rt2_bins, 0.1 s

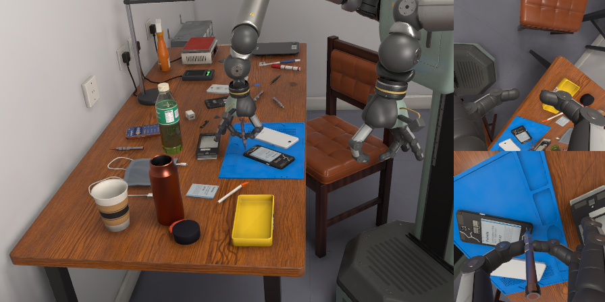R 556 -209 66, -3 -2 -100, 66 -75 0, 5, tips 0 -13 129, 23 81 144, 0 10 131, -23 81 144. L 474 287 217, 18 1 -98, 98 -2 18, 26, tips 0 23 129, 23 -102 129, 0 -21 131, -23 -102 129. Base. Camera 1066 996 770, -30 -81 -49, -92 39 -8

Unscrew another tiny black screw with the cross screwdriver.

0 127 128 128 128 128 84 255 128 128 128 128 128 128 128 128 128 128 128 128 128 128 128 128 128 128 201 128 128 128 128 128 128 128 128 128 128 128 128 128 128 128
